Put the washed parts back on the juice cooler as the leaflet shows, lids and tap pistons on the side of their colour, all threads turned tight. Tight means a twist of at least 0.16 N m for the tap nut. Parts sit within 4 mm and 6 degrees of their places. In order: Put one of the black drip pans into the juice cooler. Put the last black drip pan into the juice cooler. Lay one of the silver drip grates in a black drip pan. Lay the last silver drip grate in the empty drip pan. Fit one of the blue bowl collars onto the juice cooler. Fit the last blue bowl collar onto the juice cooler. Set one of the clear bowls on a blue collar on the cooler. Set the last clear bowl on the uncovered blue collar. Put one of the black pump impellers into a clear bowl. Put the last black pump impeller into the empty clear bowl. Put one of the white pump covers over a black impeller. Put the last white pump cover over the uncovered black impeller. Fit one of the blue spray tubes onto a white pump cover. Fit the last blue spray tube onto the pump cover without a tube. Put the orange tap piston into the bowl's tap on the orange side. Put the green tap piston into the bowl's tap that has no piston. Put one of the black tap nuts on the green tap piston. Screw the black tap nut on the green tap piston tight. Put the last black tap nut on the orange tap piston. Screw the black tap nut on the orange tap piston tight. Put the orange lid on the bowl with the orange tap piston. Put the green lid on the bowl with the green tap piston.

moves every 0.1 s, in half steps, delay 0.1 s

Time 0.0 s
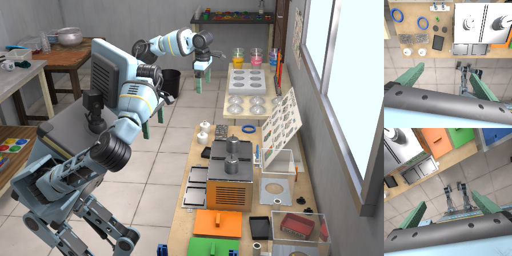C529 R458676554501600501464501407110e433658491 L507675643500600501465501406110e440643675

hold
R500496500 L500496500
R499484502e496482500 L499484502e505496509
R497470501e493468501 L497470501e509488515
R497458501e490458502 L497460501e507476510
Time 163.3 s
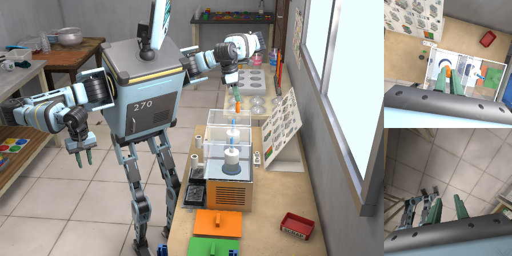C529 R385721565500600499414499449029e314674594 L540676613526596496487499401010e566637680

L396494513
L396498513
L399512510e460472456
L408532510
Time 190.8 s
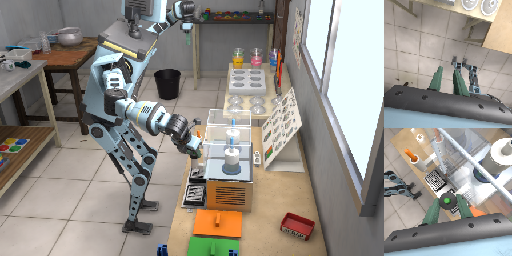C529 R496721580530586542582500442039e416669601 L488678815500600500487500401025e457654879

R497502501
R499502502
R502502501
hold
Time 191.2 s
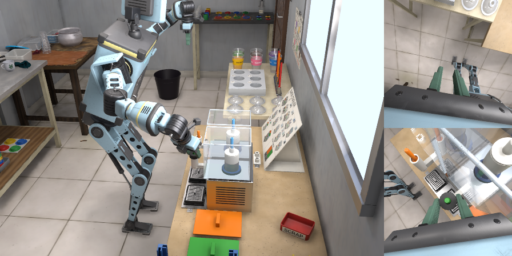C529 R496721580530586542582500442039e416669601 L488678815500600500487500401025e457654879

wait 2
R500502500
R500506500500506500500
R501506498500536500500
R501502498500570500500
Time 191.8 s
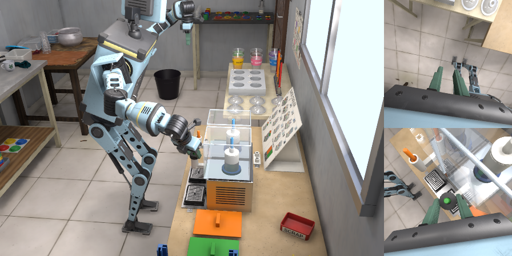C529 R496722580532586540578500438039e412670600 L488678815500600500487500401025e457654879

R499500497500582500500
R499500497500580500500
R499500497500576500500
R499500497500574500500
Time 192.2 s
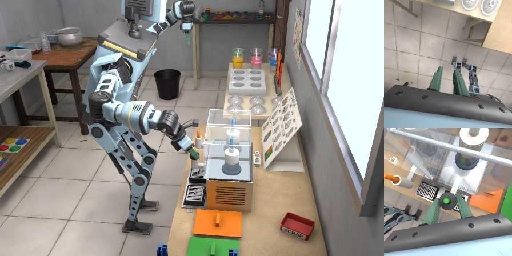C529 R496722579549586515530500405039e396673599 L488678815500600500487500401025e457654879

R499500497500572500500
R501500498500570500500
R501500498500570500500
R501500498500574500500
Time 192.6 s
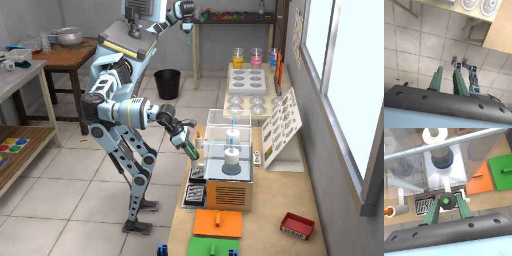C529 R496722579551586491483500401039e393673600 L488678815500600500487500401025e457654879

R500500500500576500500
R498500499500578500500
R499500497500582500500
R499500497500588500510e568484499
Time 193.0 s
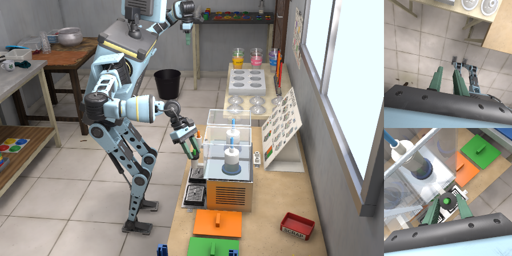C529 R496722579538586466432501427039e398672599 L488678815500600500487500401025e457654879

R501500498500568500508
R500500500500530500500
R498504499500484500500
R500500500500440500500
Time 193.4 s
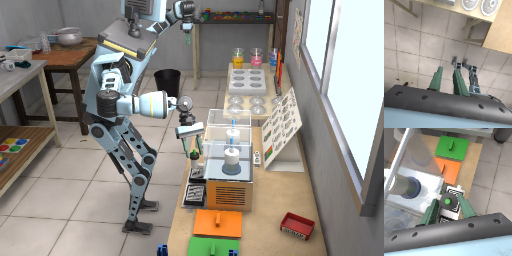C529 R496722579519586453406501465047e409670600 L488678815500600500487500401025e457653879

R499500502500416500500
R500498500501416498500
R502498501500422500500
R501500503500424500500
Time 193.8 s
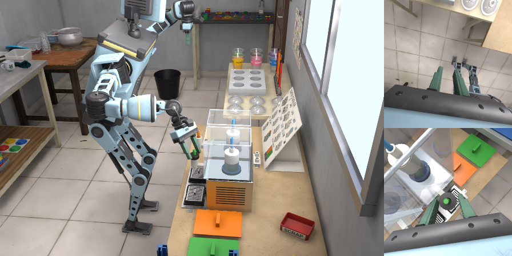C529 R496721579541586469438501422047e397672599 L488677815500600500487500401025e457653879

R501500503500426500500
R500500500500428500500
R500500500500428500500
R501500503498428499500
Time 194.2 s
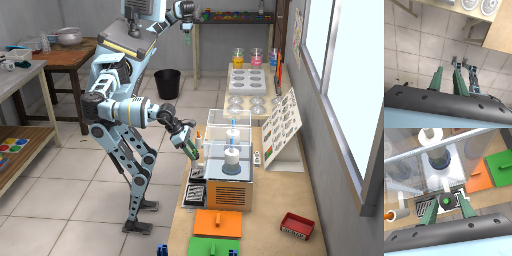C529 R496721579551586498496500400047e394672600 L488678815500600500487500401025e457653879

R501500503498426499500
R499500502500426500500
R499500502500422500500e564490498
R501500503500418500500
